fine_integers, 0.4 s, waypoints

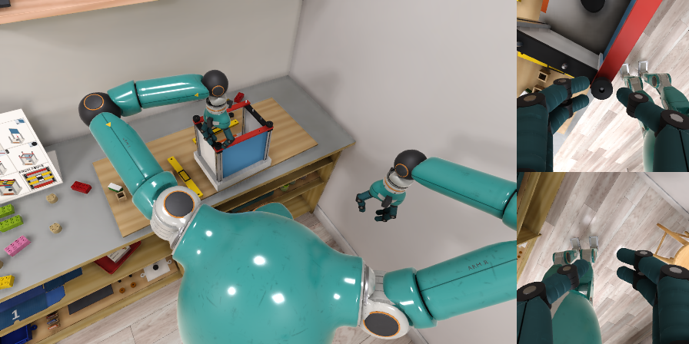R 298 -242 265, 3 1 -100, -6 -100 -1, 31, tips 0 -25 145, 12 23 147, -12 23 147. L 374 288 272, 0 -1 -100, -21 -98 1, 30, tips 0 24 145, 12 -23 146, -12 -23 146. Base. Camera -240 -3 1001, 59 13 -79, 32 -94 8
29770,-24171,26451,-31277,954,-397,3082,0,-2452,14516,1151,2336,14664,-1151,2344,14660,37375,28778,27218,31180,-3276,-13,2994,0,2403,14469,1152,-2273,14620,-1151,-2328,14637,0,0,0

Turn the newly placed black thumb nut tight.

29764,-24180,26460,-31275,955,-400,3049,0,-2381,14516,1152,2285,14626,-1151,2289,14593,37504,28881,27246,29251,11472,-73,3079,0,2503,14570,1151,-2275,14613,-1152,-2347,14631,1,-2,0
